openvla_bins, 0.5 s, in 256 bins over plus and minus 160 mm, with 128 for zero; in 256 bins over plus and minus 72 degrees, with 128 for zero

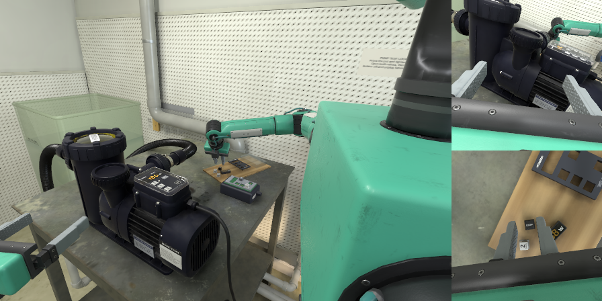R -30 54 1102, 9 66 74, 96 13 -24, 28. L -315 131 406, 14 -31 94, 99 1 -15, 110. Base. Camera 534, 5 -92 -39

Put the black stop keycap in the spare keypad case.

130 135 131 128 128 128 64 128 128 128 128 128 128 255 128 128 128
